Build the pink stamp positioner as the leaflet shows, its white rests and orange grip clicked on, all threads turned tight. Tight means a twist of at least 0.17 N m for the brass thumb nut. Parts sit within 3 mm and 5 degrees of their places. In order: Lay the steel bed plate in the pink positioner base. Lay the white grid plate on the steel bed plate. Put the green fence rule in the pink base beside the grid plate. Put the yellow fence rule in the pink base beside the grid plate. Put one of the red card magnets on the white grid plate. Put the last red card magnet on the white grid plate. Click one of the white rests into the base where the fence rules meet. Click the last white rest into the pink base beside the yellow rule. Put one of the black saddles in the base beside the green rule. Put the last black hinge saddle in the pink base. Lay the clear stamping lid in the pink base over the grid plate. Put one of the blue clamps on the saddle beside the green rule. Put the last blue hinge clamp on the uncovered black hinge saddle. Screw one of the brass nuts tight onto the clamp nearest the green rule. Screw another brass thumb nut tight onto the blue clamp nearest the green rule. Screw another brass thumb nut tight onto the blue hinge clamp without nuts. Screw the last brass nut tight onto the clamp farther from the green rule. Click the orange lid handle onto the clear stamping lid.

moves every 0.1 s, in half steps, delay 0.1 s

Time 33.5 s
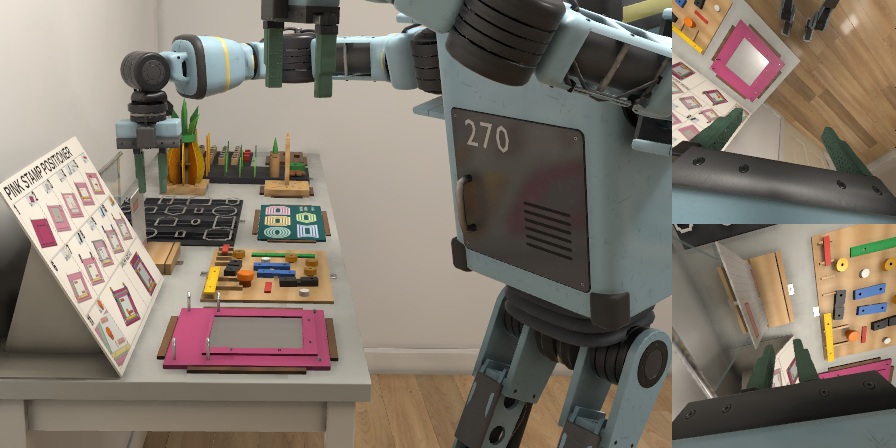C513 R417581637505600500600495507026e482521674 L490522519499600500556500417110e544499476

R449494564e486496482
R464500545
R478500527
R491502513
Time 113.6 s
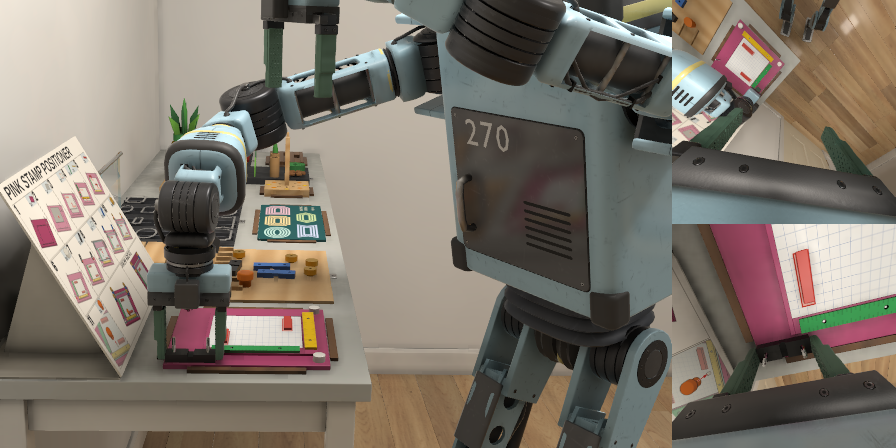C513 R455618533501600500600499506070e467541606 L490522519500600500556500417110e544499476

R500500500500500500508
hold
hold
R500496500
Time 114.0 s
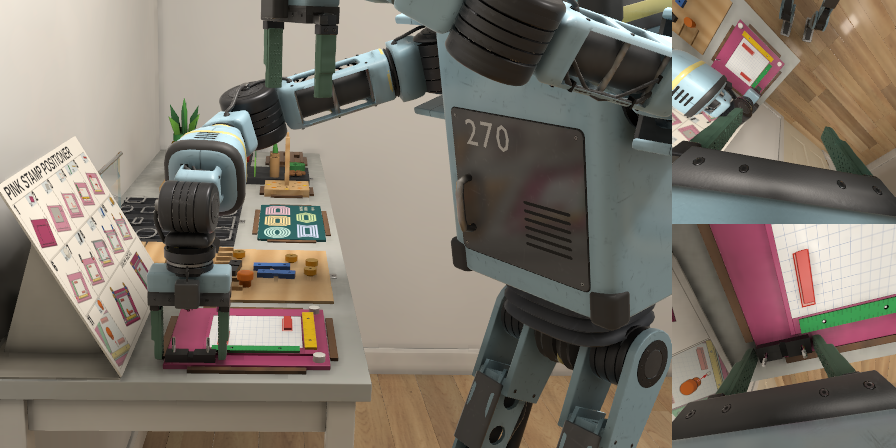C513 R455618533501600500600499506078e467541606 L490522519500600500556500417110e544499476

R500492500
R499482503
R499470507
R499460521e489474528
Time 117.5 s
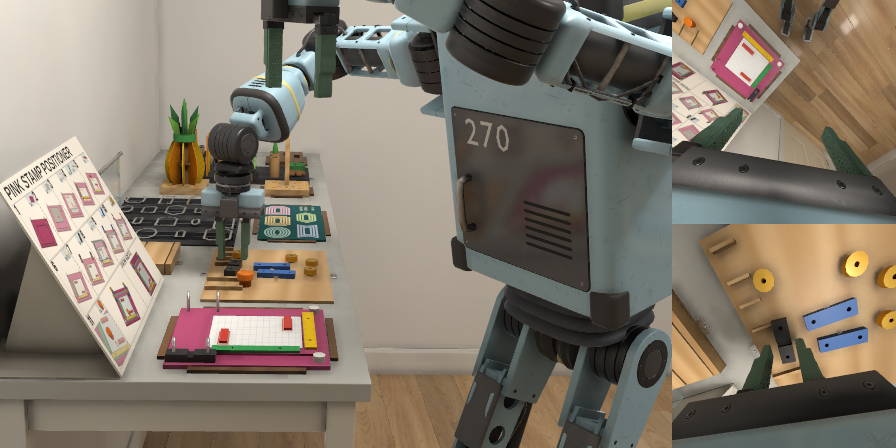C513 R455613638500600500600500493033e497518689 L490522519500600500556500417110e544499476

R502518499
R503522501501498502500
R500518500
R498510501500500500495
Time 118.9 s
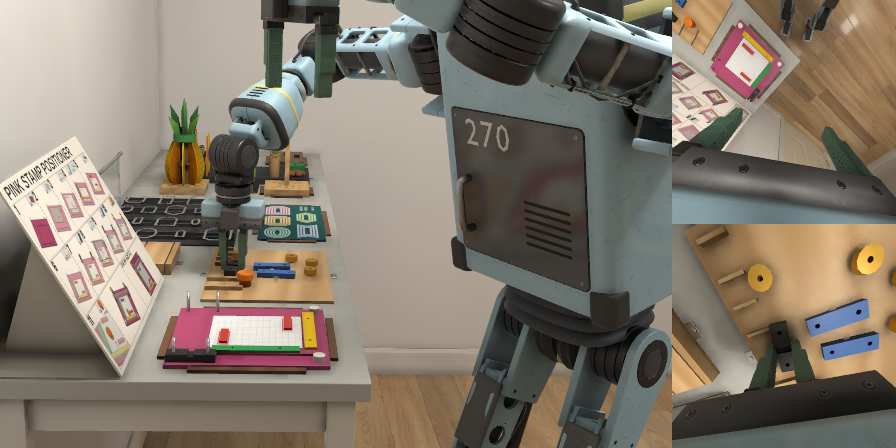C513 R455618638500600500600500493022e495519687 L489522519500600500556500417110e544499476

R500480496500496500500
R499472489500488500500
R498468479500478500500
R498468465500466500500
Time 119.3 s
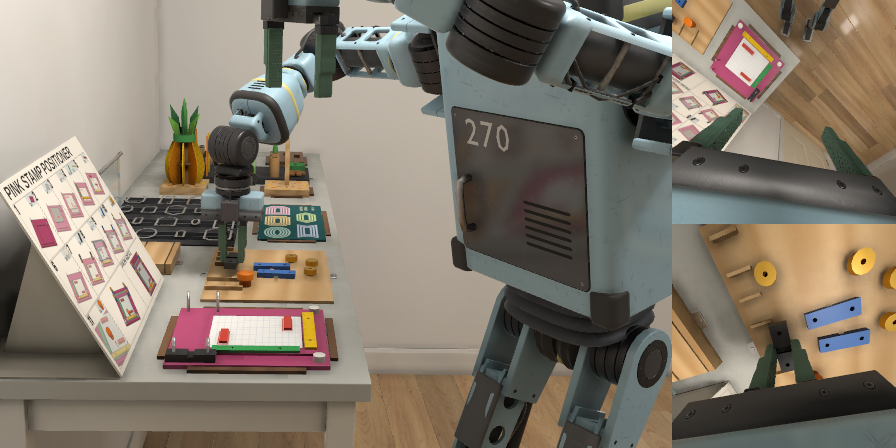C513 R455613636500600500600500500022e496518688 L490522519500600500556500417110e544499476

R497472450500452500500
R496478439500442500500
R494484436499438498500
R493486434499438498500
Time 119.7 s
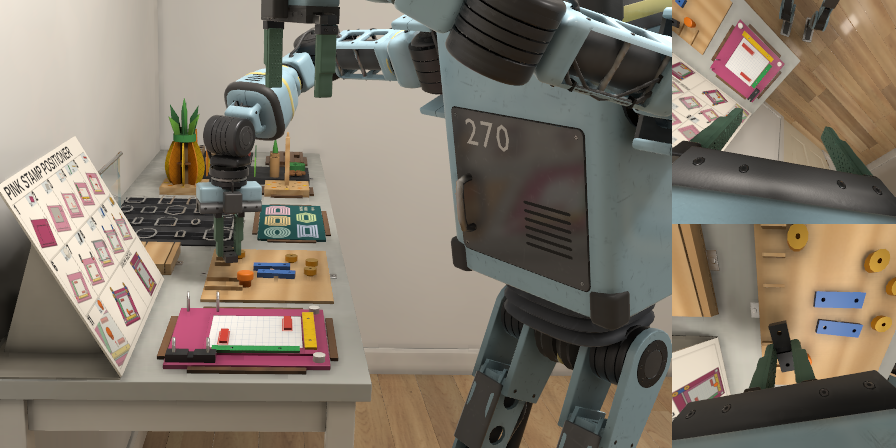C513 R454607625500600500593500537022e493520685 L490522519500600500556500417110e545499476

R494488431500438500500e460512462
R494488431500438500500e459508458
R494488431500436500500
R495492433500438500500
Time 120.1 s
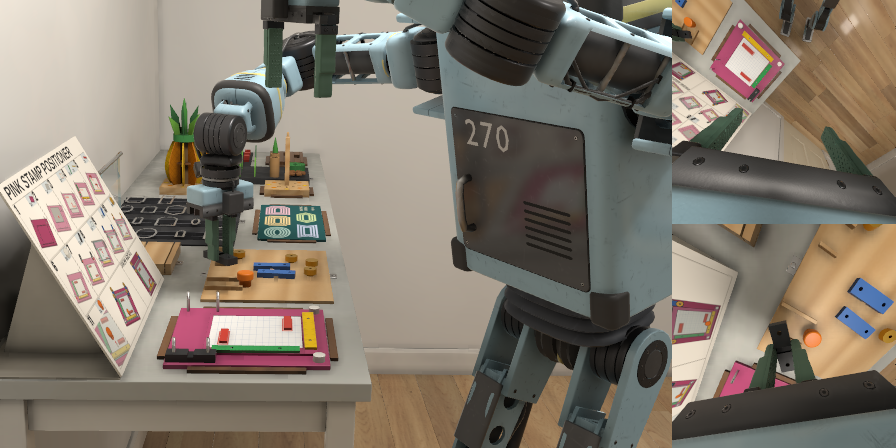C513 R453605610501600500566500575022e485523677 L489522519500600500556500417110e544499476

R494492431500438500500
R494494431500438500500
R494496431500440500500
R495498433500446500500
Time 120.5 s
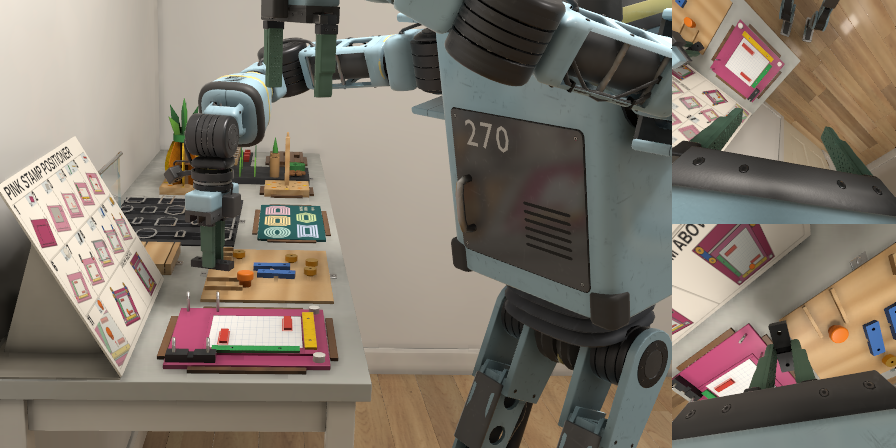C513 R452603595501600500524500597022e476526667 L490522519500600500556500417110e544499476

R495504442500458500500
R495510451498470501500
R496514466498484501500
R499514480500494500500
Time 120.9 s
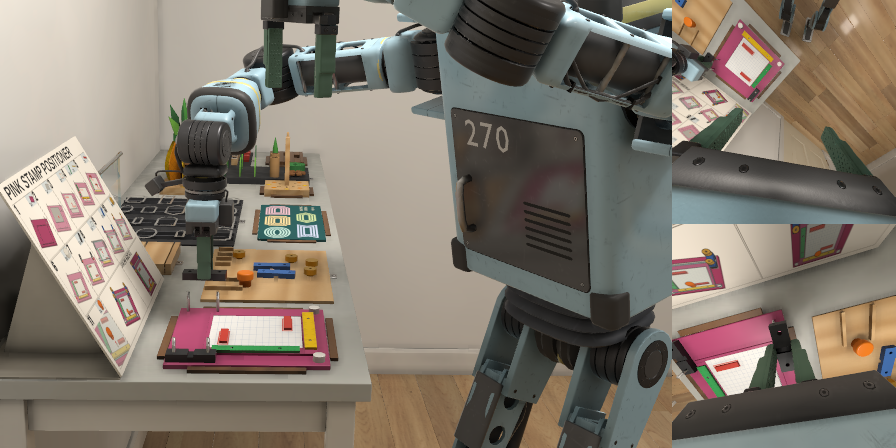C513 R451605583500600500495500600022e471528656 L489522519500600500556500417110e544499476

R501510493500498500500
R502508499
hold
hold
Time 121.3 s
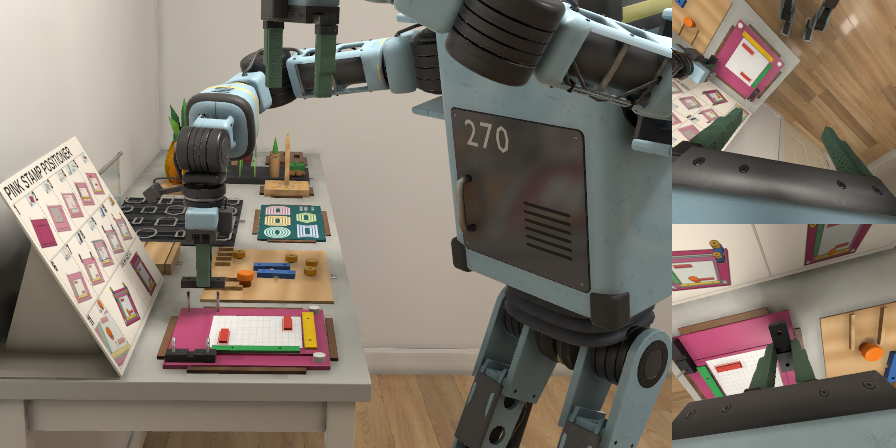C513 R451607582500600500493500600022e470530653 L490522519500600500556500417110e544499476

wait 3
R498502501
R498506501
R500510500
R500514500e500498496
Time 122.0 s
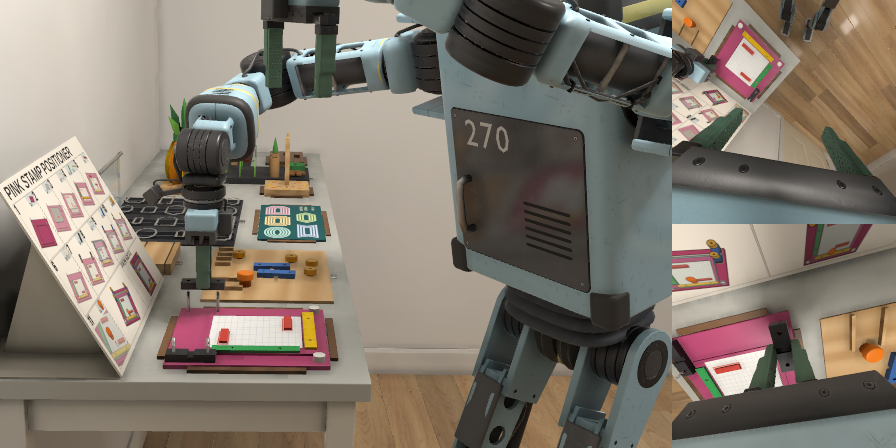C513 R451608582500600500494500600022e470530653 L490522519500600500556500417110e544499476

R500518500
R500522500500498500500
R501528502
R500528500
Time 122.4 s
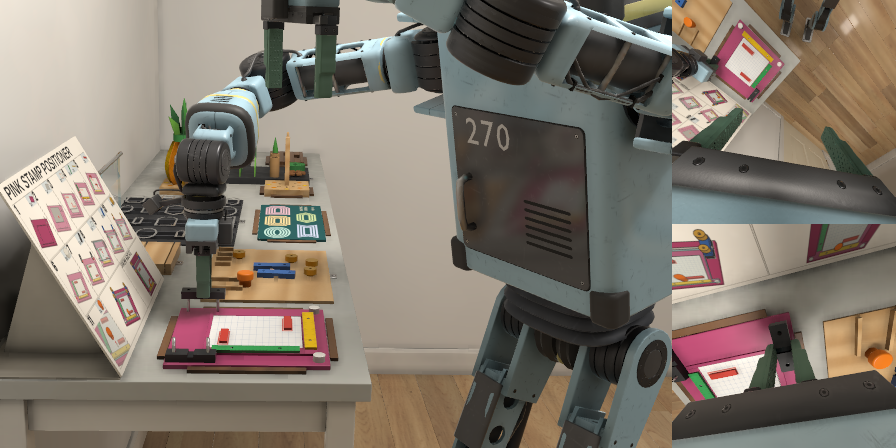C513 R451612582500600500493500600022e470530652 L490522519500600500556500417110e545499476

R500526500
R500520500
R500512500
R500508500
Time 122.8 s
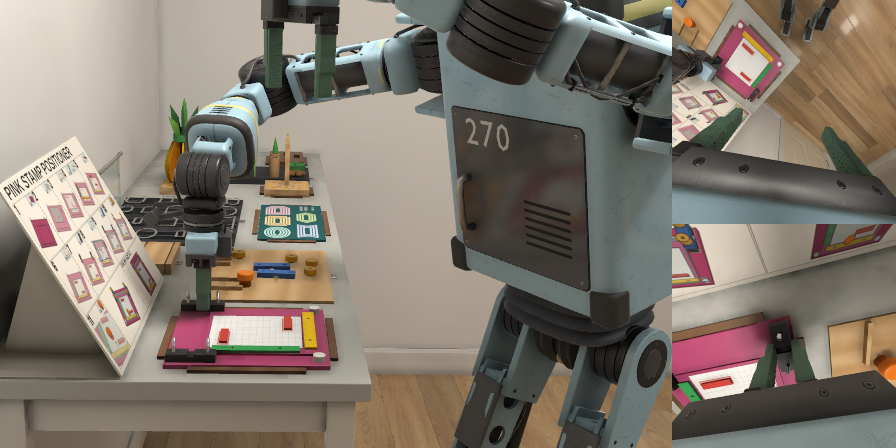C513 R451617582501600500493500600022e470533651 L490522519500600500556500417110e545499476

hold
hold
R500500500500500500510
R500500500500500500508
hold
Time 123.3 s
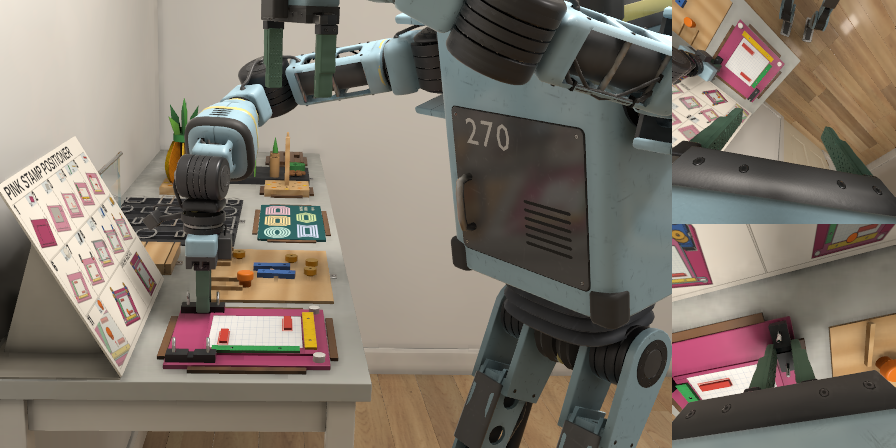C513 R451618582501600500493500600024e470533651 L490522519500600500556500417110e545499476

hold
R500498500
R500492500
R500484500
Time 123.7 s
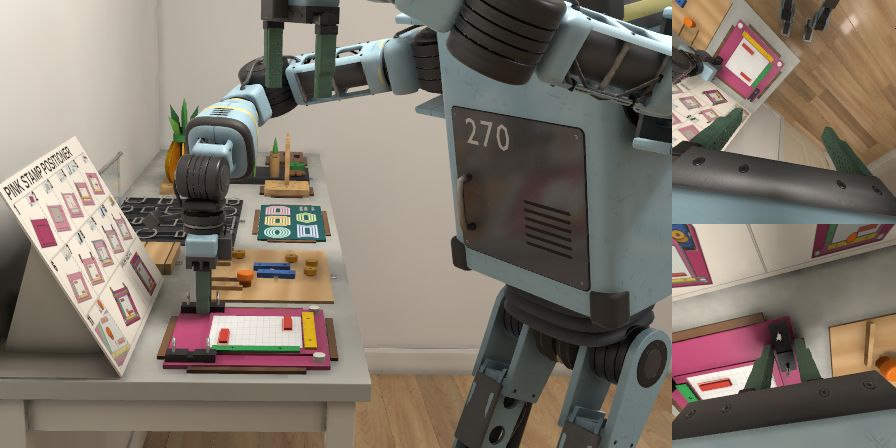C513 R451617582501600500493500600030e470533651 L490522519500600500556500417110e545499476

R498470501500502500500
R496456502500504500500
R488444508500510500500
R478436518500520500500
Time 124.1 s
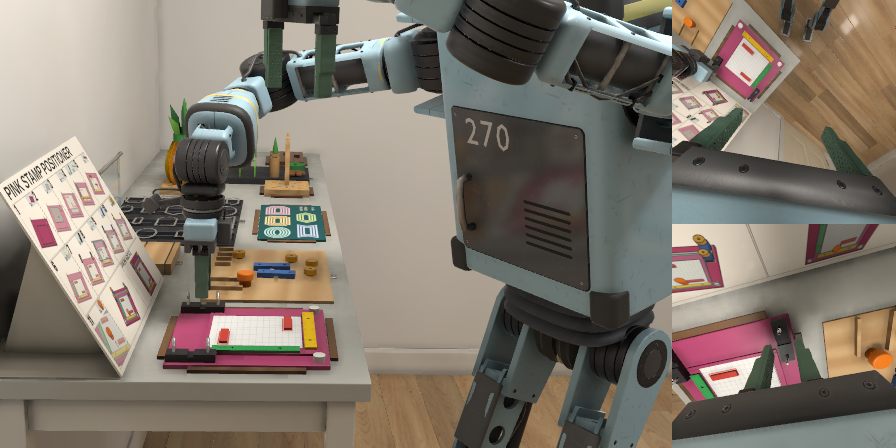C513 R450610582500600500495500600030e470531652 L489522519500600500556500417110e545499476

R464432530500532500500
R450430543500544500496
R442434554500550500500
R440438562500552500500e514472531
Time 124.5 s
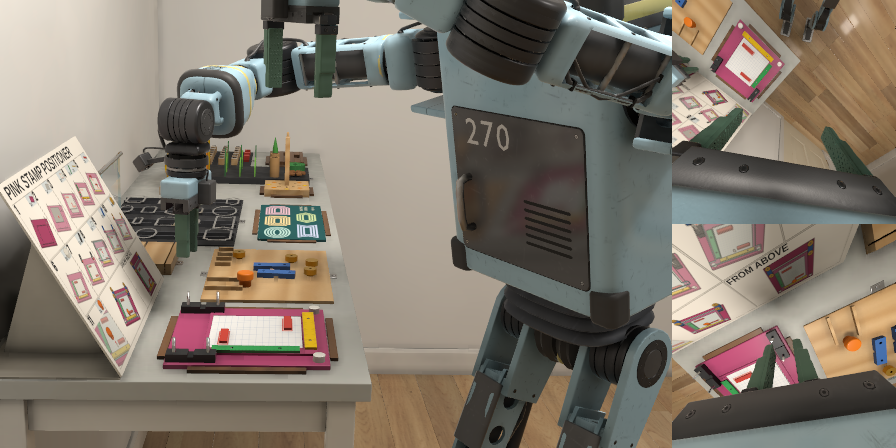C513 R441595590500600499522500598026e472525658 L490522519500600500556500417110e545499476

R438442567500554500500e513472529
R437446570500554500500
R438450572500554500500
R435450576500554500500
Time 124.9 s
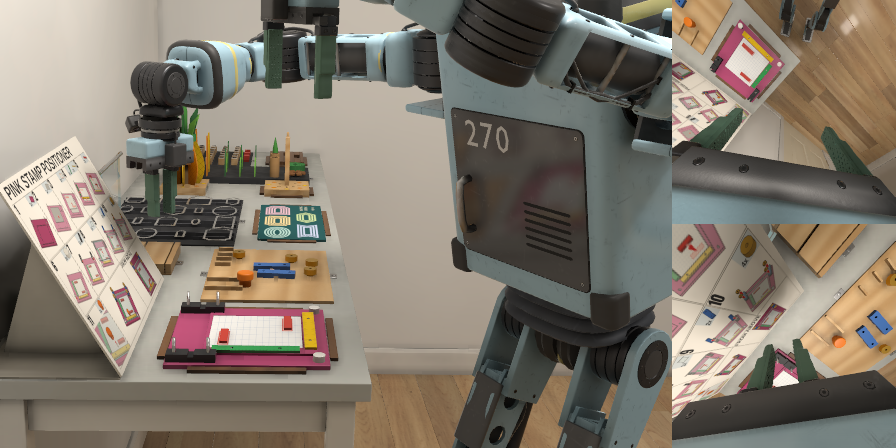C513 R428582604500600499559501581026e475520665 L489522519500600500556500417110e544499476

R436454577502554499500
R439458578502554499500
R437460579501554502500
R438464581501552502500
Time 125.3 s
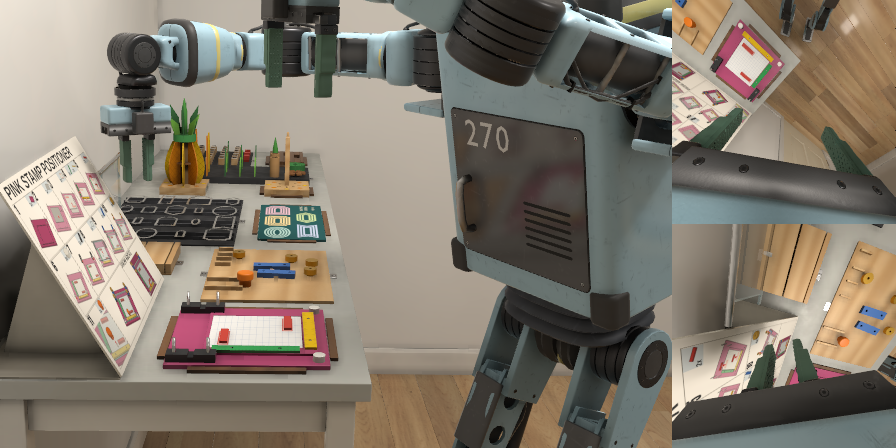C513 R414572621501600499586500550026e476518667 L489522519499600500556500417110e544499476

R438472585501550502500e491486487
R441480586503546501500
R448488578501536502500
R456498567501526502500
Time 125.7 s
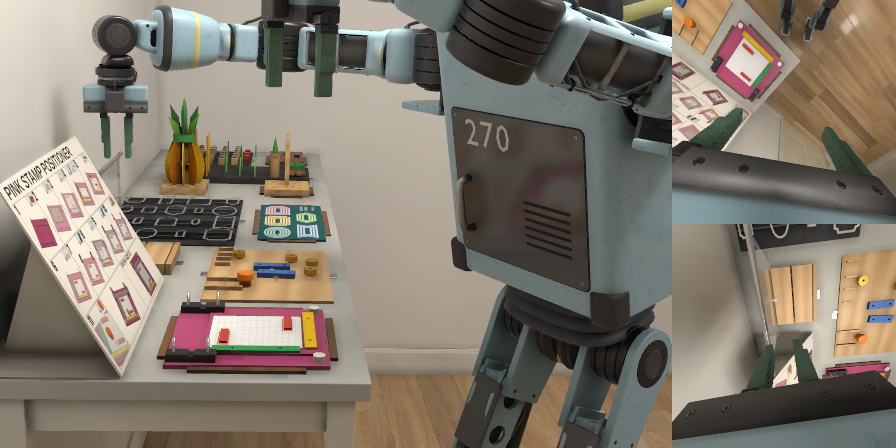C513 R400566640500600499599500516026e474516664 L490522519499600500556500417110e544499476

R468504548503514501500
R481506530
R491504513
hold
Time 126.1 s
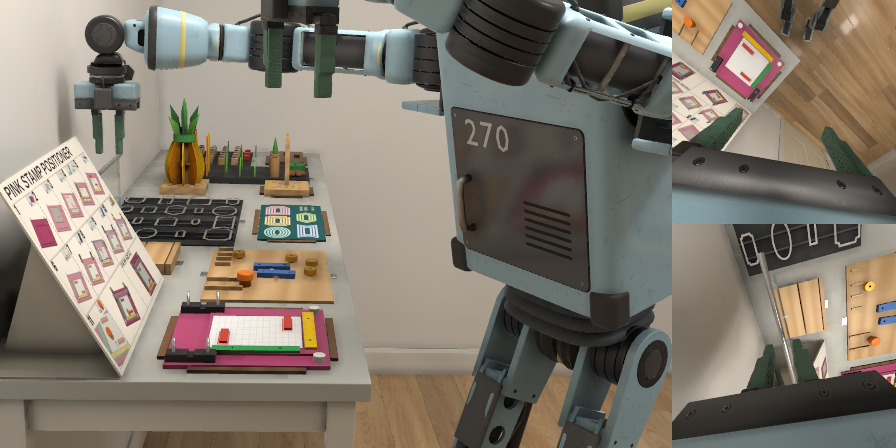C513 R395567649500600500600500506026e471516659 L489522519500600500556500417110e544499476

R500500500500500500500
hold
hold
hold
R500506500
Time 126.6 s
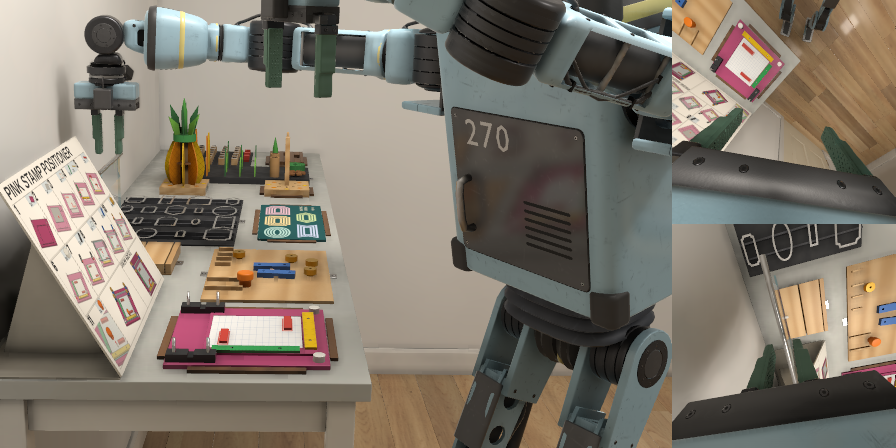C513 R394567649500600500600500506026e471516658 L489522519500600500556500417110e544499476

R500512500
R502520499498500501500
R502524499
R500522500
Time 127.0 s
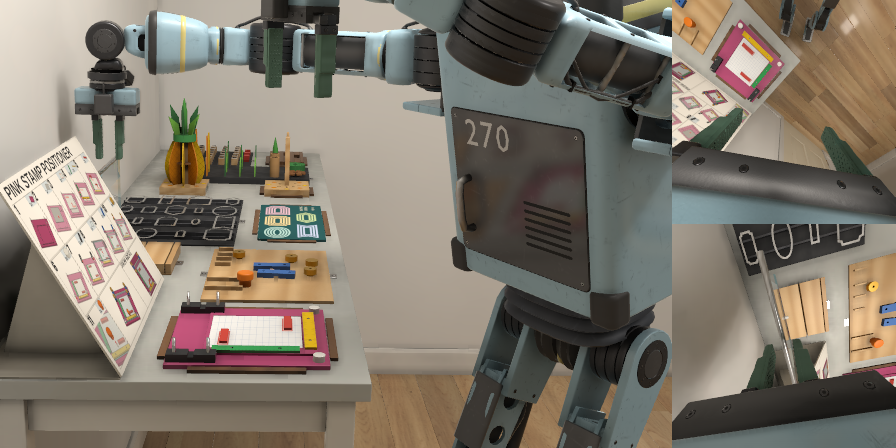C513 R395571649500600499600500506026e471517659 L489522519500600500556500417110e544499476

R499514498
hold
hold
R500500500500500500475
hold
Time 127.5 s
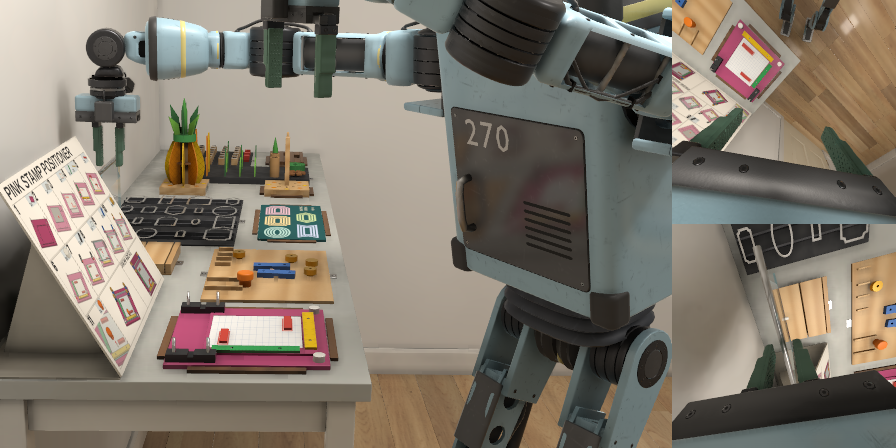C513 R395573649500600499600500506026e471518659 L489522519500600500556500417110e544499476

hold
hold
R500498500
R501494502
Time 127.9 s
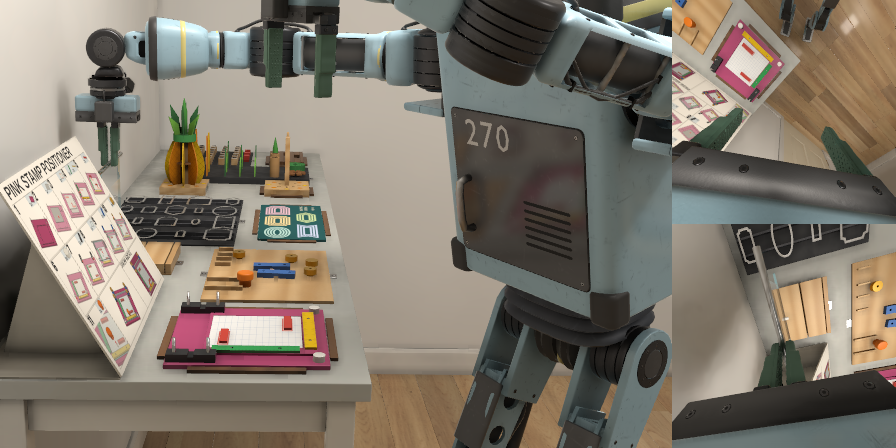C513 R395573649500600499600500506007e471518659 L489522519500600500556500417110e544499476

R500488504
R502478508
R505468511
R518462513
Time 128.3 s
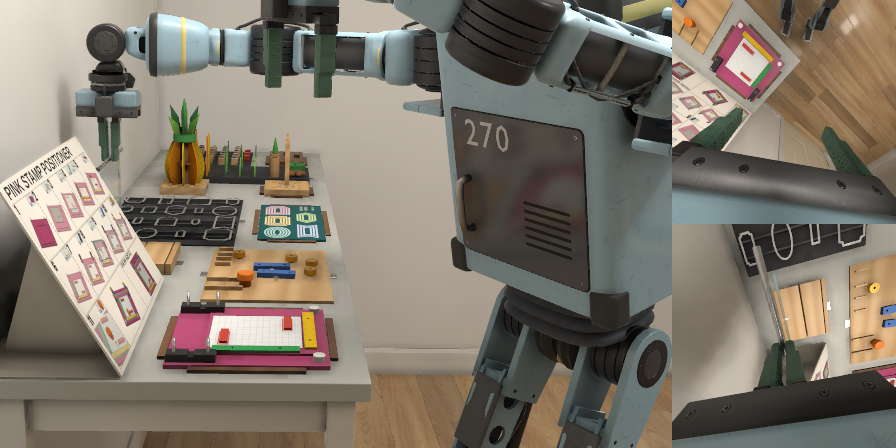C513 R395570650500600499600500507007e472517659 L489522519500600500556500417110e544499476

R535464516499500498500
R557472516
R574480514
R589488511
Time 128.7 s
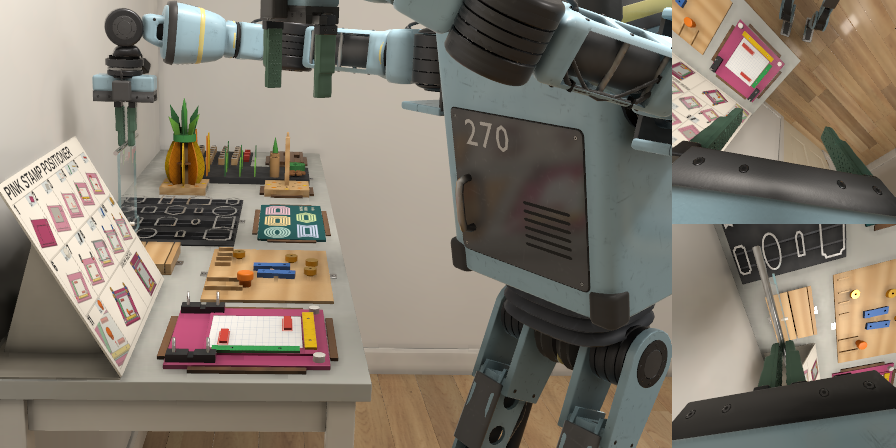C513 R404563654500600499600500507007e478515669 L489522519500600500556500417110e544499476

R598492507
R597490496499500498500
R591484485498500496500
R577478466499500494500
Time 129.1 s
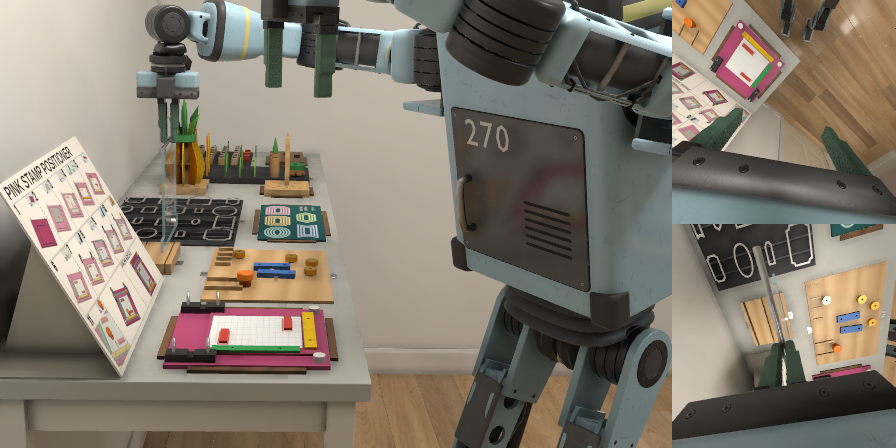C513 R424561654500600499600500507007e493515685 L490522519500600500556500417110e544499476

R565474447500500491500
R554474425501500488500
R550478412500500487500
R547486407500500487500
